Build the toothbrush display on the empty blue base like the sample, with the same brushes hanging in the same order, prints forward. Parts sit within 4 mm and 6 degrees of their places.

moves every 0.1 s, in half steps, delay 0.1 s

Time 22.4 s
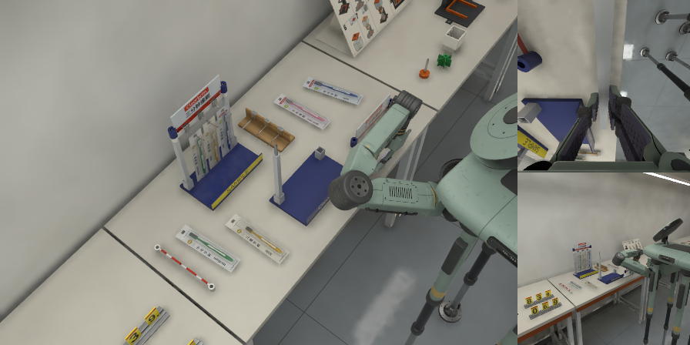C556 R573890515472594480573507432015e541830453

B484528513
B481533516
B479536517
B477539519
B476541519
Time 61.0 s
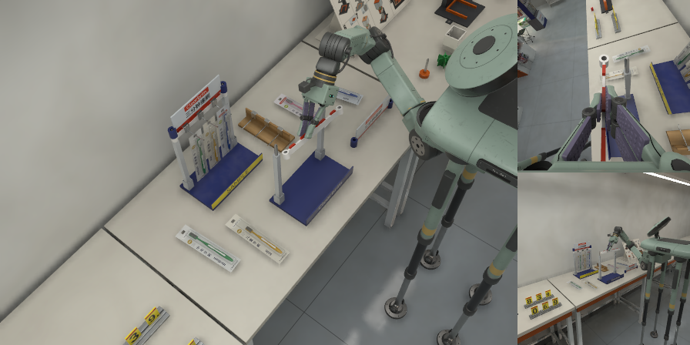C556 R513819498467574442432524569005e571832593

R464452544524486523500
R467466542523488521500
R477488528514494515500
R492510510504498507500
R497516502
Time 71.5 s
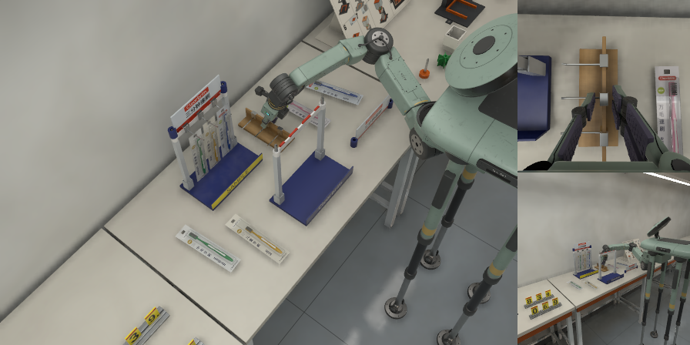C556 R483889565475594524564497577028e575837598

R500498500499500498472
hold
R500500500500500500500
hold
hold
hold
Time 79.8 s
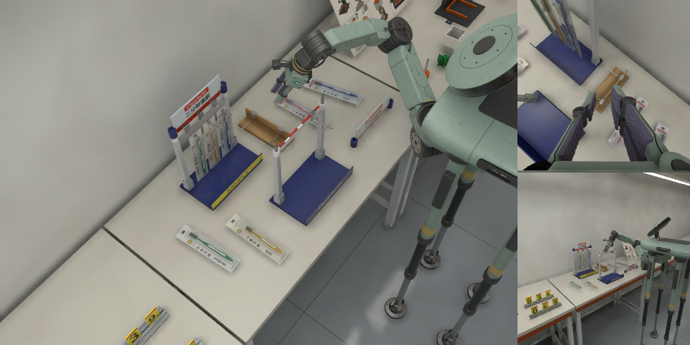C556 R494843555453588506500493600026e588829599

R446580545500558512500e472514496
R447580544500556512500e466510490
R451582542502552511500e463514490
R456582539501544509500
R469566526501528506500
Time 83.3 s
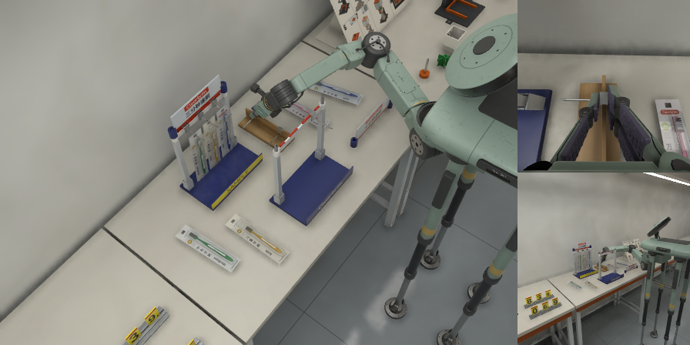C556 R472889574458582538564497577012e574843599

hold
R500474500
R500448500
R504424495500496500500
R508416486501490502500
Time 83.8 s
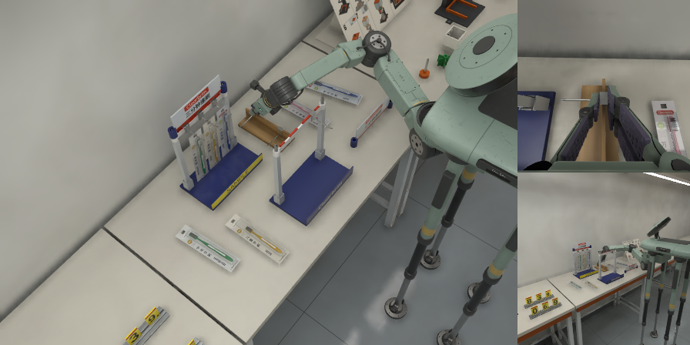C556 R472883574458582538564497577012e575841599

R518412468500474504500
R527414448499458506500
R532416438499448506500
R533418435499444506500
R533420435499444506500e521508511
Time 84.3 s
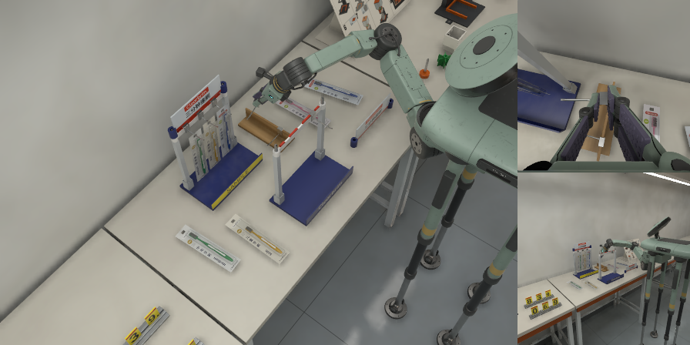C556 R478860564446580524540499592012e582834600

R535420434499444503500e510510508
R535420434498444501500
R533416435500442500500
R533414435502442499500
R535414434502442496500
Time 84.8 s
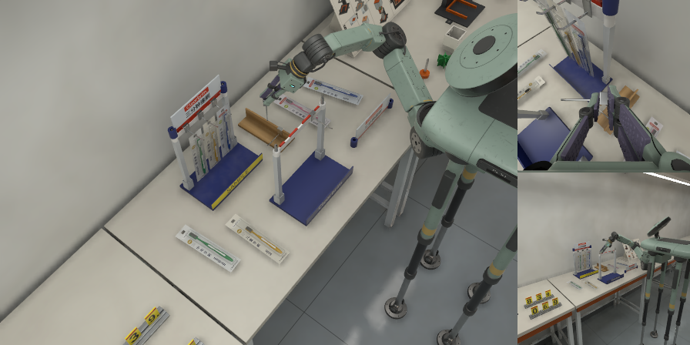C556 R487839547439579494491500600012e585835601

R540424431501444494500
R546436427503444493500
R555450421502448496500
R560464418501454497500e463496478
R562478417501458497500
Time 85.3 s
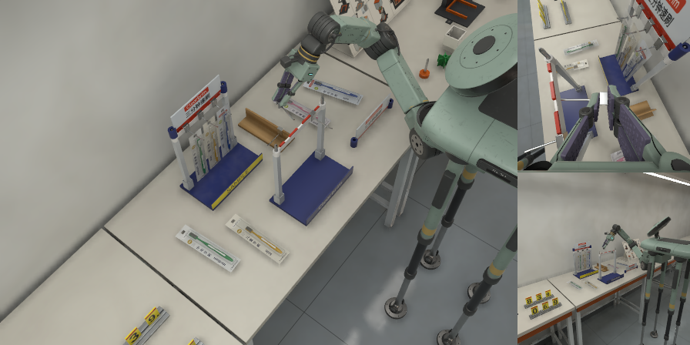C556 R499820528452581468443499582012e577830595

R559492424501462497500
R540512450499476498500
R517526478499490498500
R504526495
R500514500
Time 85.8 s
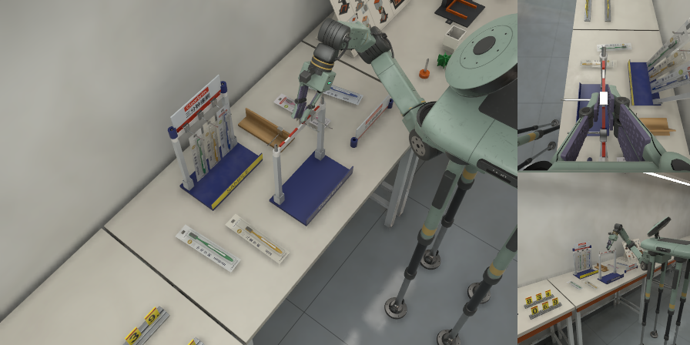C556 R511819513463582457423499564012e571832593

R500506500
hold
hold
hold
hold
R498504501498498501500
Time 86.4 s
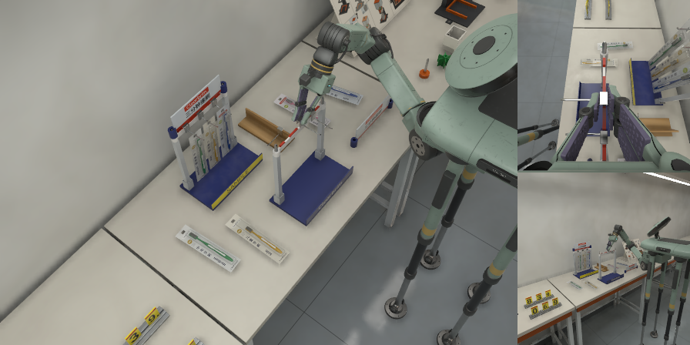C556 R511821513463582457423499564012e571833593

R498510501
R498512501
R500512500
R500512500
R500512500
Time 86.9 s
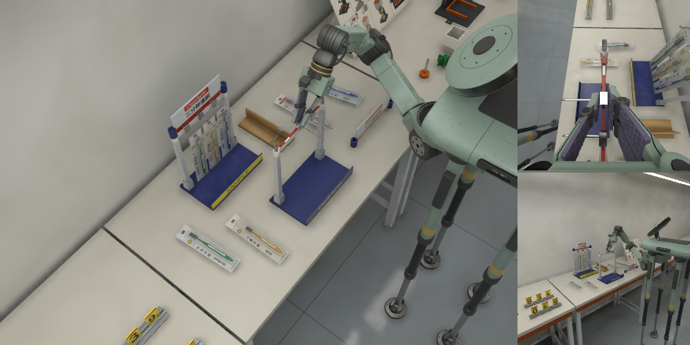C556 R510824513463582456423499563012e571835594

R500512500
R500512500
R500512500
R500510500
R500510500
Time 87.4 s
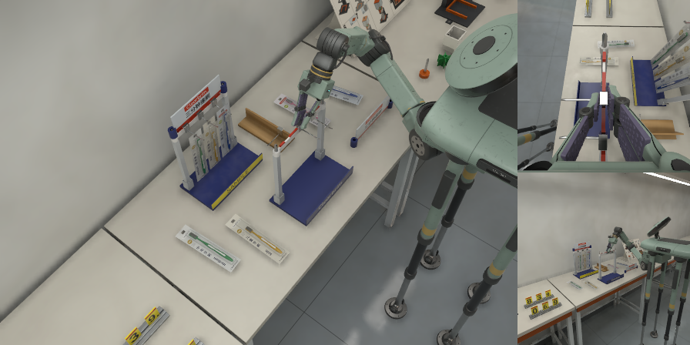C556 R510827513463582456423500563012e571837595

R501512502
R501514502
R500512500
hold
R500500500
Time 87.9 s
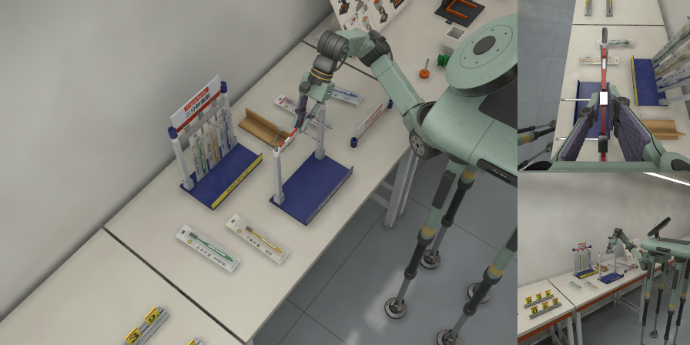C556 R511829513463581455423499563012e572839596

hold
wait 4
R500500500500500500514
hold
hold
hold
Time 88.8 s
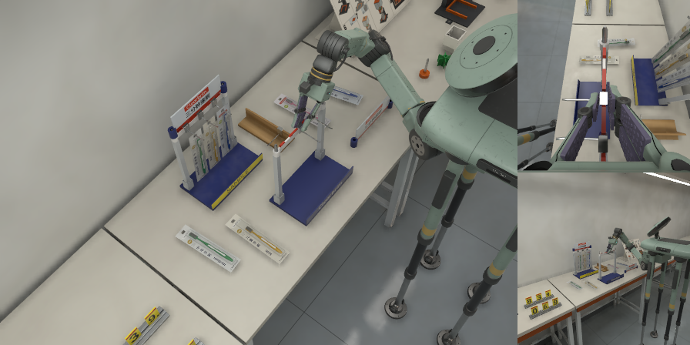C556 R511829513463582456423500563015e572838596

hold
hold
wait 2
R502476503
R502454511502498499500
R490452530509488499500
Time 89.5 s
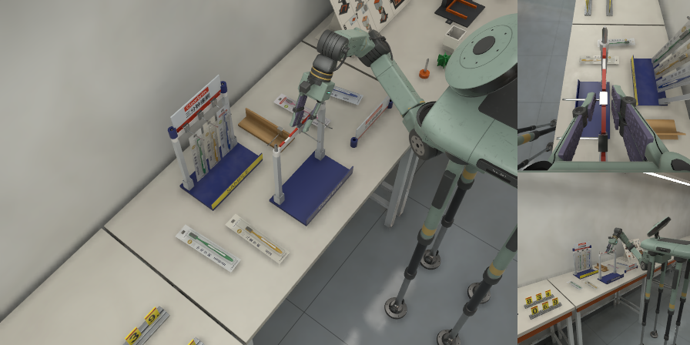C556 R511828513463582456423500563026e572837596

R472468550517474501500
R457496567527464502500
R451522570532458502500e480490482
R454540566534456502500e494488490
R462546561534454502500e503482493
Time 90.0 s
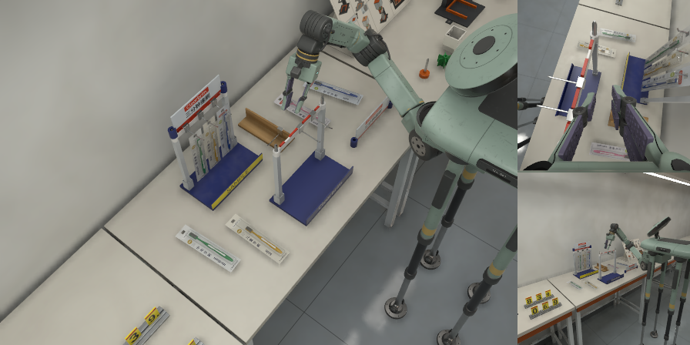C556 R503823526473589463410490542026e568832591

R469552557535454504500e507484496
R477554550535454504500e503494498
R486558542534456502500e508492502
R491564539534454502500e513494506
R497566533534454502500
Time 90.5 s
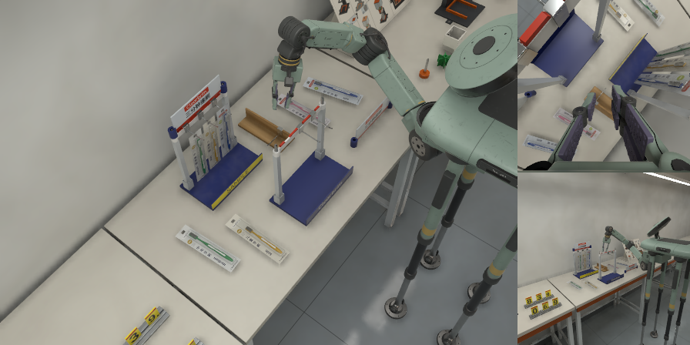C556 R496836540483597483402482497026e569830590

R502570529534454502500
R504570526534454502500e520502513
R504570526534454502500e527496514
R505570527534454502500e522506517
R504570526532456502500
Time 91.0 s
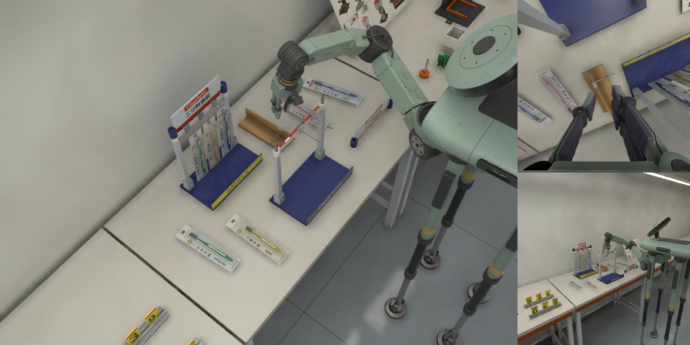C556 R496855548483598507413488451026e573831593

R503572524529458501500
R502572522527464502500
R498562515517478501500
R496546509507492500500
R498526504500498500500
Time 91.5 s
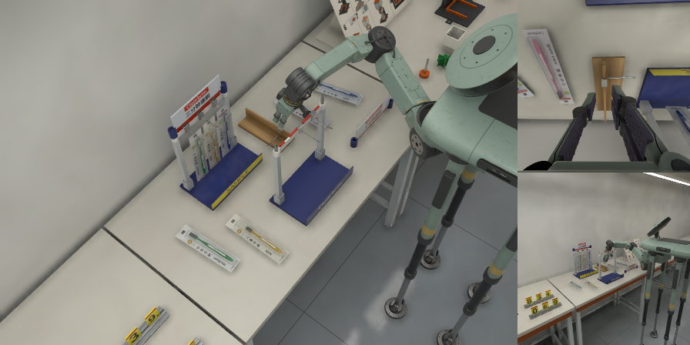C556 R496873554476594524435503424026e577836598

hold
hold
hold
hold
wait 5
R498516501
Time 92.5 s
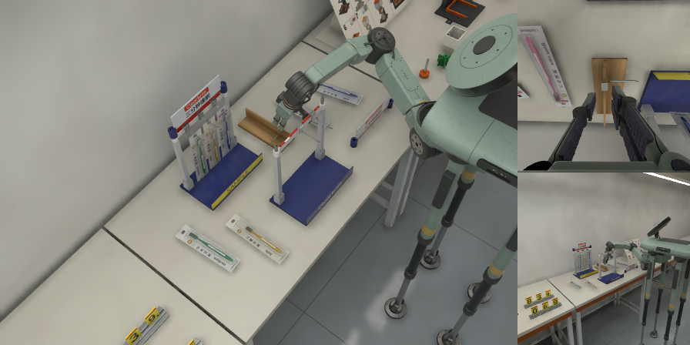C556 R496877555476594524435503424026e577838599

R497532502
R495542503502498499500
R496544505503498501500
R496538505
R497530502
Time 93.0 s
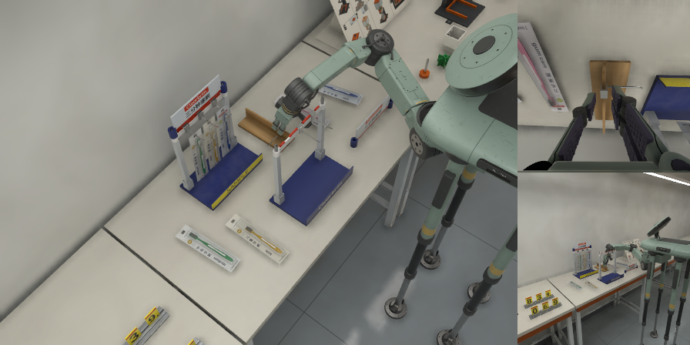C556 R495883555476594525436504423026e576841600

R498518501
R500506500
hold
R500498500500500500474
hold
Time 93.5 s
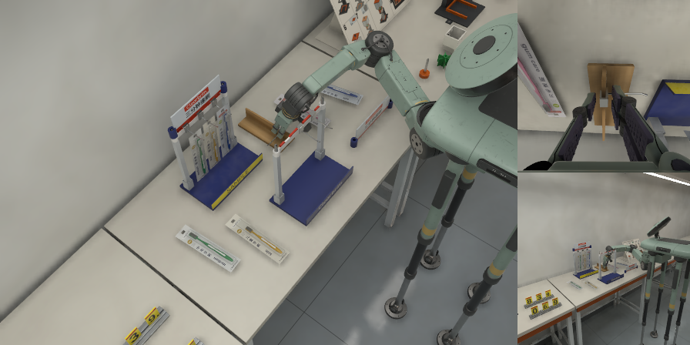C556 R495889556476594525436504423026e576843600

hold
hold
hold
hold
hold
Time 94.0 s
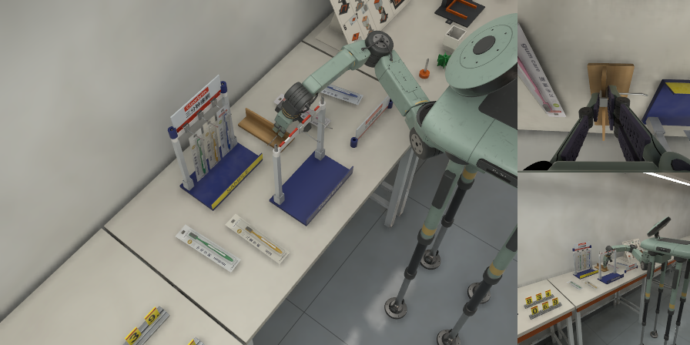C556 R495889556476594525436504423013e576843600

hold
hold
hold
R500476500
R500450500
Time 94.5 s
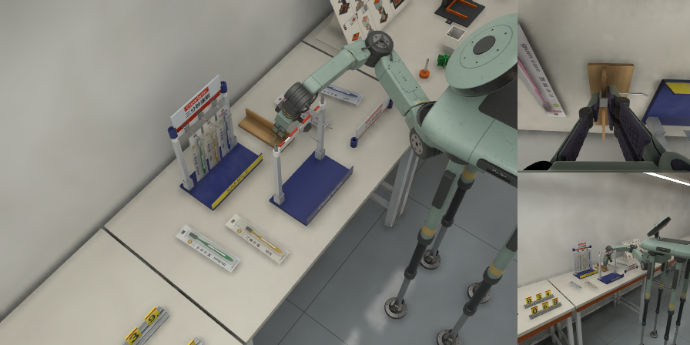C556 R495888556476594525436504423012e576843600

R504426502498506501500
R507420507495514503500e506470491
R515434517491530505500e515478498
R522458524486546508500
R524474527485552509500
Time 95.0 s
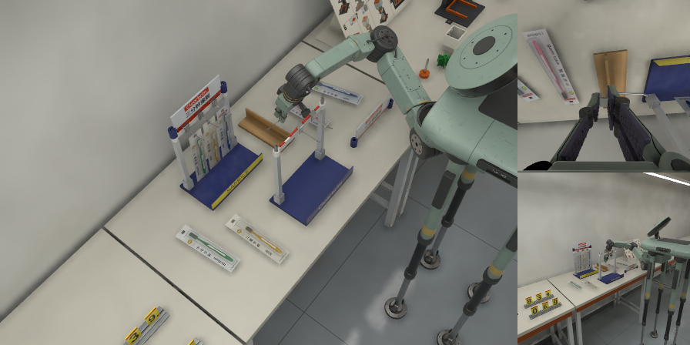C556 R497871558477594524425498434012e578836599

R526474531485554509500
R527474528485554509500
R527474528485554509500
R525476529485554509500
R525474529483554511500
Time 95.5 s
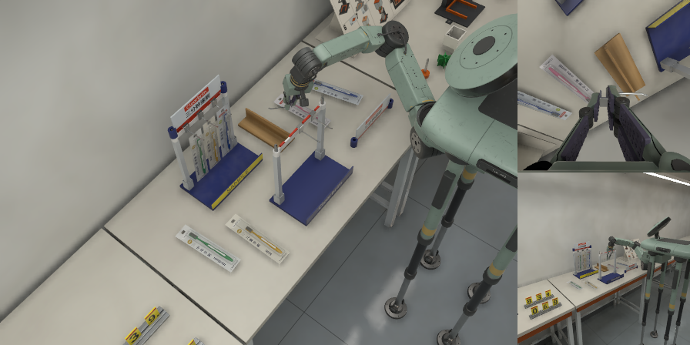C556 R504864566479595521404483480012e587833601

R527476525483554511500
R533476522485552509500
R537474517485552509500
R542472514485554509500
R550474509484554508500
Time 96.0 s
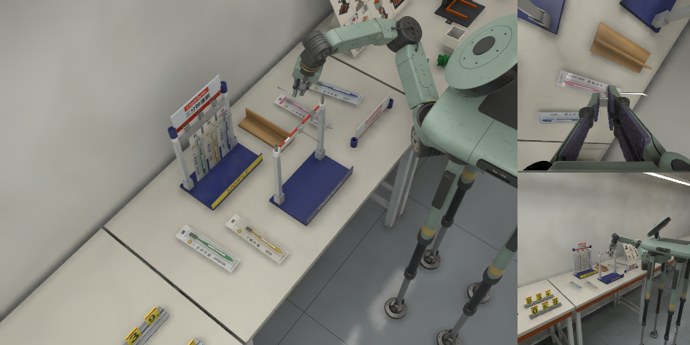C556 R513857572479596517408475531012e598831603

R556476503484554508500e550494505
R562476497485554509500
R567476494485552509500
R573474488485552509500
R573476485484548508500
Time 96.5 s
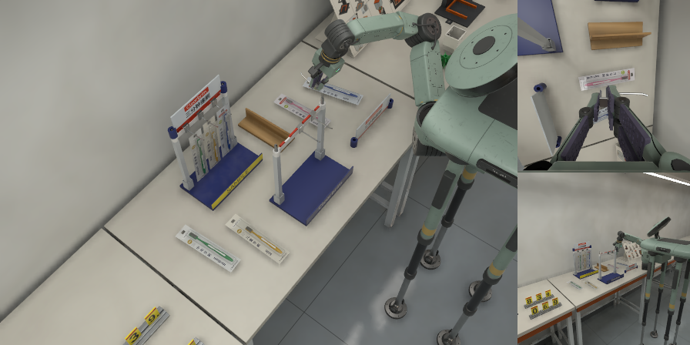C556 R527851572478597514433475570012e613828603

R560482487487538506500
R543488490490526504500
R522494494496514500500
hold
hold
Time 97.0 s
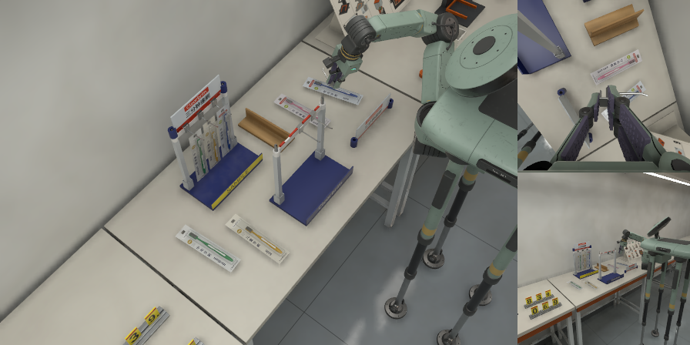C556 R541846569477597511460480589012e626827602

hold
B499500500
B492504500
B478510500
B463516500
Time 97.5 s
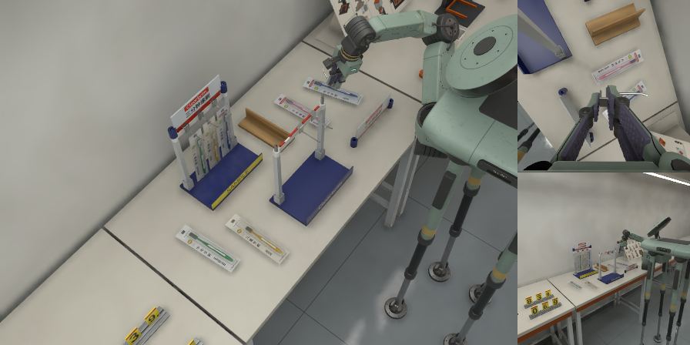C556 R541847568477597511459480589012e627826600

B453520500
B451521500
B455520501
B465515501
B479509500
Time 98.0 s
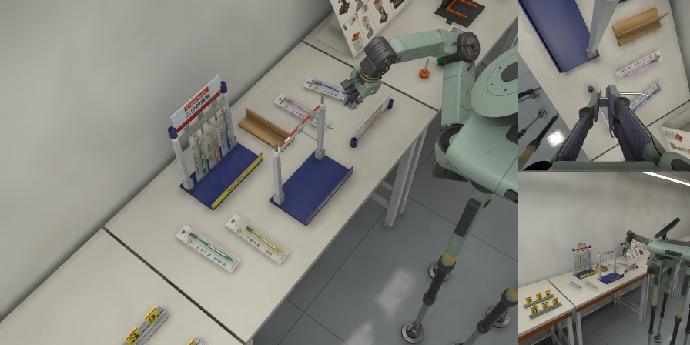C556 R553846543477597512459479589012e638826579

hold
hold
hold
hold
hold
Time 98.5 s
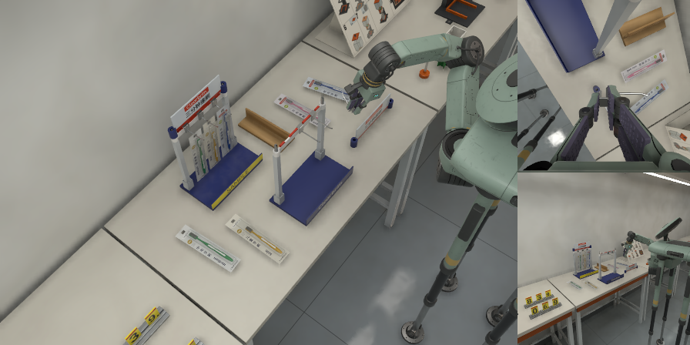C556 R555847541477597511459480589012e640826574

hold
R498488482494512501500
R497474462489528502500
R494462445486540504500
R491456435480548505500e480456475
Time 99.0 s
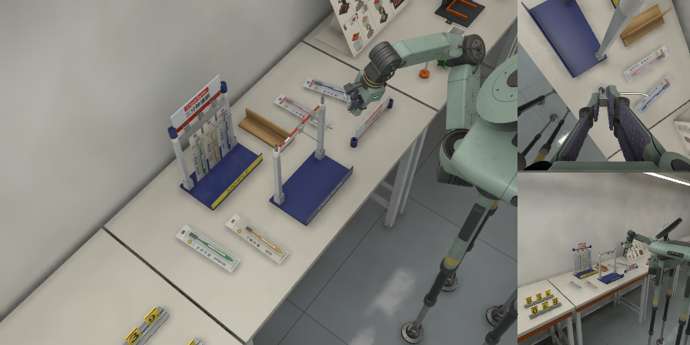C556 R554843536477597510472484594012e640823572

R490454434477554505500e465466482
R486456438477556505500e453478489
R484458447479556504500e450482491
R483462454479556501500e457480487
R479466462478556499500e462480484
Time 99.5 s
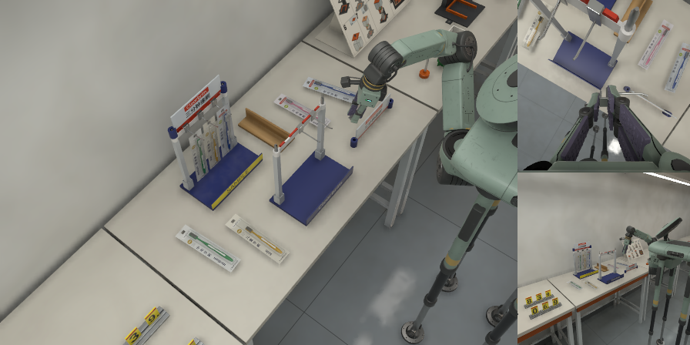C556 R551831519477597503521502598012e630814567

R475468466478556499500e454490491
R473470475478554499500e450500495
R471474483477556498500e451504497
R468476487477556498500e455502495
R468476489479554496500e458502493
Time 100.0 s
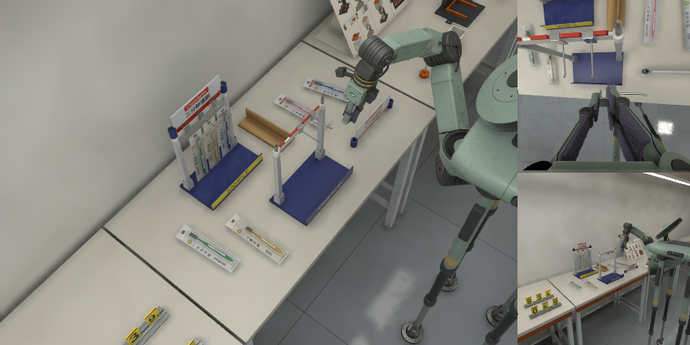C556 R544823512478597494567519572012e618811564

R468476489479554496500e460502492
R466478490478556495500e461500491
R460480489478556495500e460500489
R457482487480556494500e457502487
R451486486480554494500e453502484
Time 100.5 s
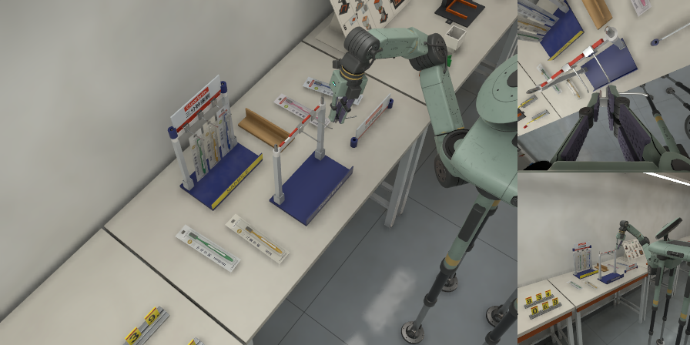C556 R534817509478596486593525525012e607812562

R446488484480554494500e452502483
R438490484480556491500e447502479
R435494482479554489500e444504474
R428498479478556488500e442504470
R421504478479556489500e441504466
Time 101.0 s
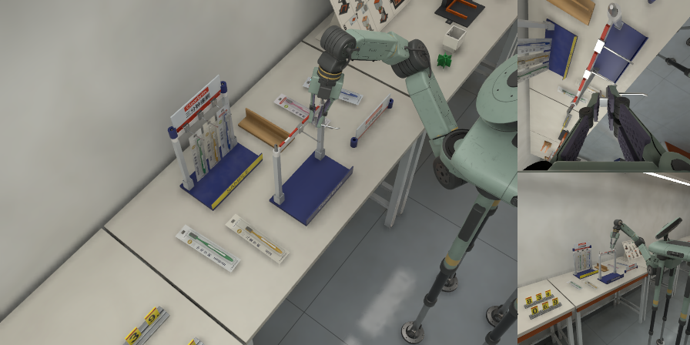C556 R520814505478596480596518479012e593812556

R420508477481552488500e445504464
R423514477481548488500e447506464
R448522485489532493500e469510484
R475530494494516499500
R494524499
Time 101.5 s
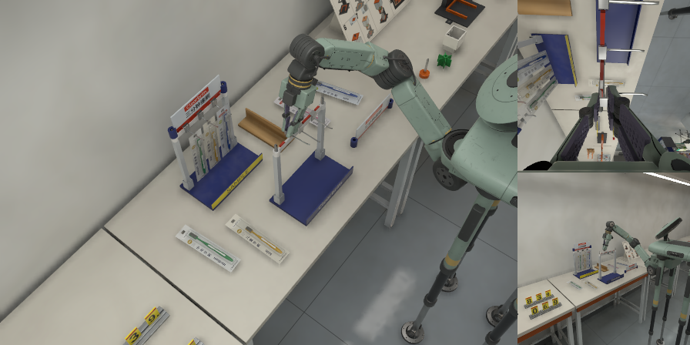C556 R501818500479594474578500437012e579814548

R498512501
R500504500499500498500
R500502500
R500500500500500500500
hold
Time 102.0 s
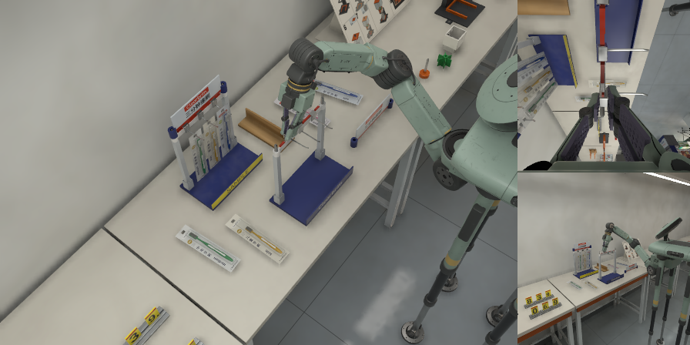C556 R500821500478594474577500436012e579815549

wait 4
R501500502
hold
hold
hold
R498502501
R497508502
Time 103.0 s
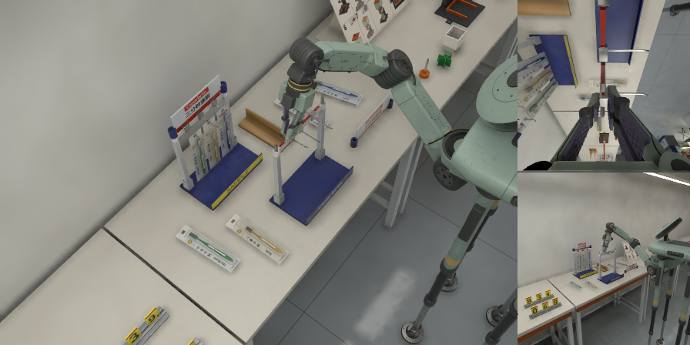C556 R501821500478594474577500436012e580815550

R496512500
R497512499
R500510500
R500510500
R500512500
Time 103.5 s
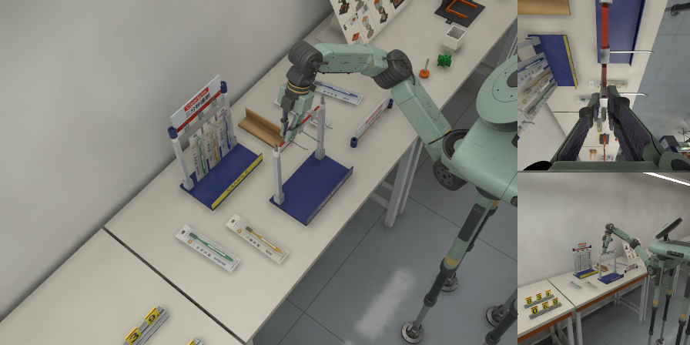C556 R500824500478594474577500436012e580817551

R500512500
R500512500
R500512500
R500512500
R500512500
